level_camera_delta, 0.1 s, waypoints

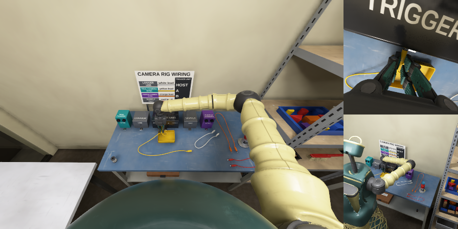R -79 729 552, 1 100 -2, 100 -1 -1, 11. Base. Camera 781, 0 72 70, 100 0 0

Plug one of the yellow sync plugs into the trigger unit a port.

R499499503502500500489 B500500500
